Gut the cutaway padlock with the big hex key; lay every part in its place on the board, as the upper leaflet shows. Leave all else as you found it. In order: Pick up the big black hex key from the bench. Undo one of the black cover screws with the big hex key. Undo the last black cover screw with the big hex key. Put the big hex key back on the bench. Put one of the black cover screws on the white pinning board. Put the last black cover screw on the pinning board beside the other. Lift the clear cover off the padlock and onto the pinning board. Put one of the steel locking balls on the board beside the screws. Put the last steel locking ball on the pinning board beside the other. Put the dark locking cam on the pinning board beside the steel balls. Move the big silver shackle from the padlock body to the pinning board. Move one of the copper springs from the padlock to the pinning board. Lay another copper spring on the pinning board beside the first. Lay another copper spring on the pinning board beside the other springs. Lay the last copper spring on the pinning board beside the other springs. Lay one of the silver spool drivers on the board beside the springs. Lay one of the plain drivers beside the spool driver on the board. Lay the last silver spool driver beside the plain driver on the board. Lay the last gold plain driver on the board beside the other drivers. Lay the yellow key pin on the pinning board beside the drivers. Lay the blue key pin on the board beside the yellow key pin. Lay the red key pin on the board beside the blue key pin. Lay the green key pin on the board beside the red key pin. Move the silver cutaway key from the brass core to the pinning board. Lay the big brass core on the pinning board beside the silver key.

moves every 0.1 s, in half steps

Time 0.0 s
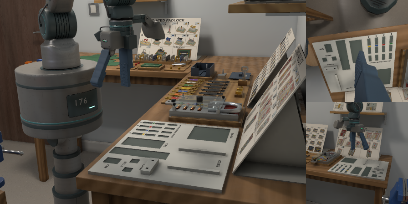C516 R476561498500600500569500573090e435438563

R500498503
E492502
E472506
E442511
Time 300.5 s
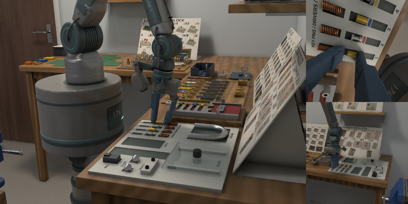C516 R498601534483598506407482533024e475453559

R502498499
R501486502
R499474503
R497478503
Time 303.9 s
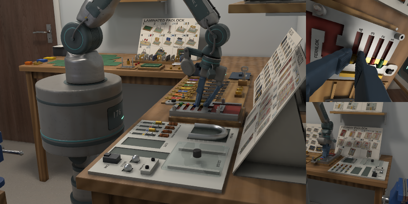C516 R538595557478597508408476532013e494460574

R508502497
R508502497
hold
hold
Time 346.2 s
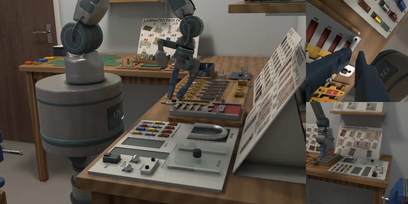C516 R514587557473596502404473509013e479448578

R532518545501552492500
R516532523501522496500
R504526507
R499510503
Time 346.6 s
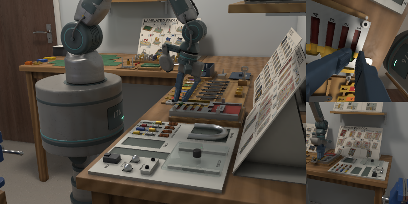C516 R519593563478597507408477532013e483450578

hold
hold
R498506501
R499512498501500502500
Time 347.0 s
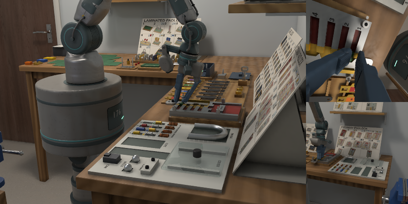C516 R519593563478597507408477532013e484451578

R499512498
R502508499
R504502499
R508502497
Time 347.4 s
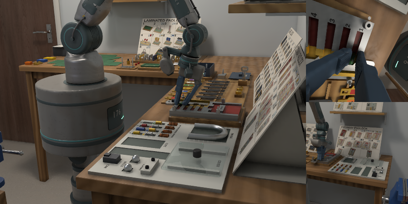C516 R520595563477597508408476532013e486452577

R508502497
hold
hold
R502498499
R502496499
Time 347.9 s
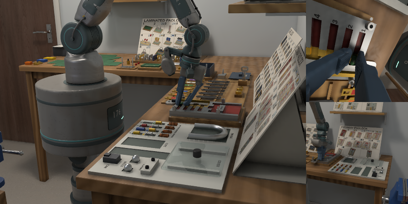C516 R521595563477597508409475532013e486453577

R502492499
R502490499
R504490499
R504492499
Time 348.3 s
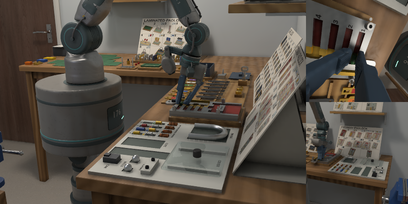C516 R521594563477597508408475532013e486452577

R506492498
R508494497
R509496497499500496500
R511498496497500492500
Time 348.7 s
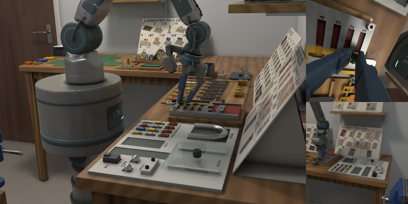C516 R522593562477597508408476532013e485452577

R513498496493500485500
R511502496490500478500
R508502497492500475500
R508502497492500477500
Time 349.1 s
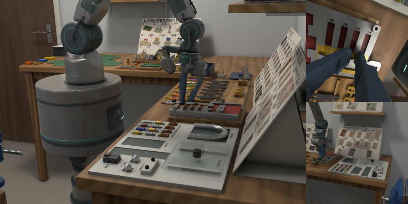C516 R525592561491600503406490533013e481449579

R508502499496500487500
R506504500498500494500
hold
hold
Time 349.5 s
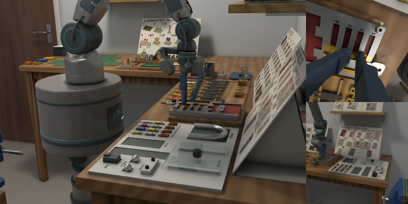C516 R526592561497600501406497533013e479448579

hold
R498498501
R496496501501500502500
R489492504505500515500
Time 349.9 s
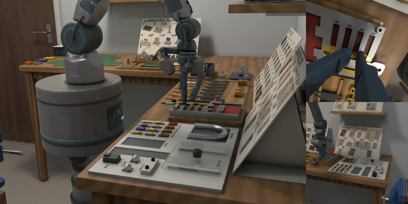C516 R526592561496600501406496533013e479448579

R480492504510500530500
R480500503511500532500
R484510501510500528500
R490516501506500517500
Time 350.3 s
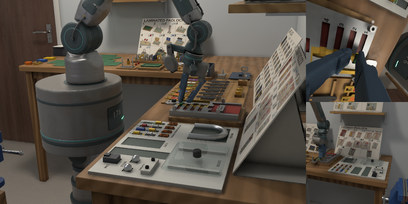C516 R523593561475596509409473531013e486453577

R496516501503500508500
R496508501
hold
hold
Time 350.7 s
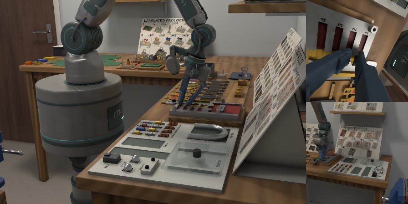C516 R522594561471595510410470531013e489455576

R495488504
R489474506497500497500
R484482510497500491500
R481500513496500489500
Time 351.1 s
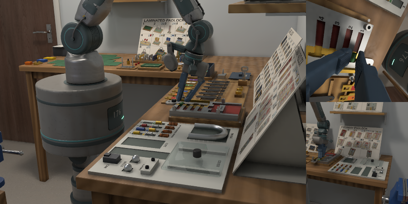C516 R521591562474596509409473531013e485452577

R487506506497500492500
R494502502
hold
hold
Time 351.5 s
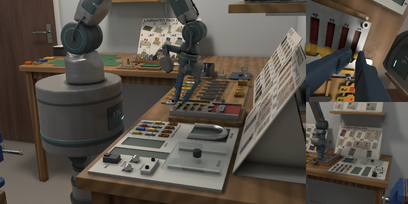C516 R519593563477597508408476532013e483451578

R498506501
R498514501
R500514500
R502508499
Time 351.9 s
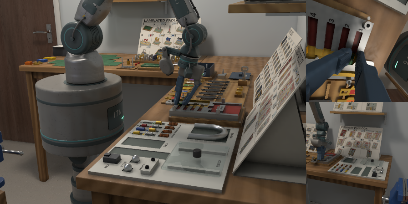C516 R519595563477597508408476532013e485452577

R506504498
R509504497
hold
hold
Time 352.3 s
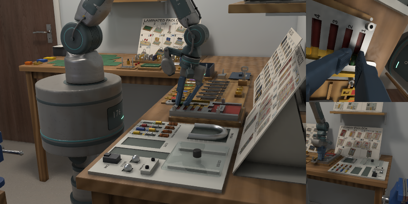C516 R520595563477597508408476532013e486453577

hold
R501498502
R503496501
R503492501
R502490499
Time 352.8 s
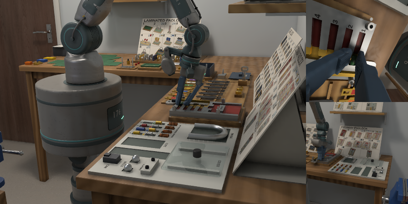C516 R521595563477597508408476532013e486453577

R504490499
R504492499
R506492498
R508492497
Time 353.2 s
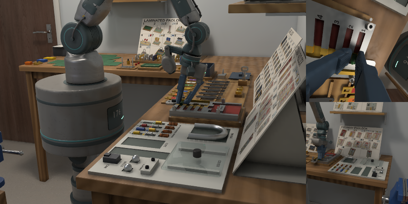C516 R521594562477597508408476532013e485452577

R509494497499500496500
R511498496496500495500
R511500496493500485500
R511502496492500477500
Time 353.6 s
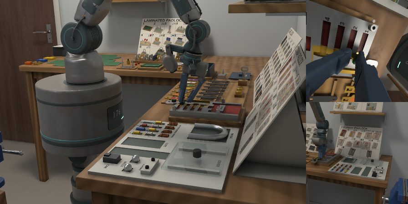C516 R524592562482598505407481532013e484451578

R508502497492500475500
R509502497492500477500
R508502499496500487500
R504502501
